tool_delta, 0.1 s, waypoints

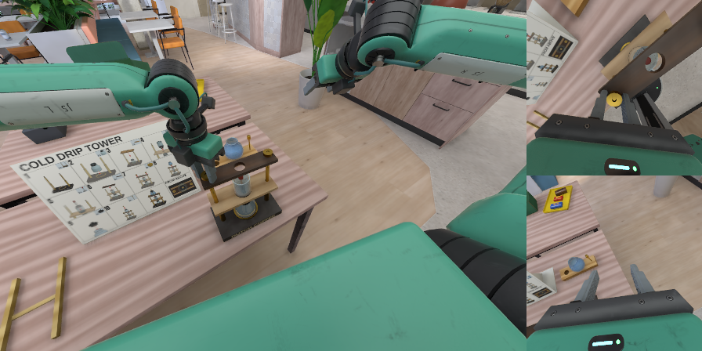R 152 214 489, -19 71 68, 96 0 27, 60. L -142 334 281, -1 100 -1, 91 0 -41, 27. Base. Camera 1362, 0 77 64, 100 0 0

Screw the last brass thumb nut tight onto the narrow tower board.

R500501500 L501500501500501599496 B500500500
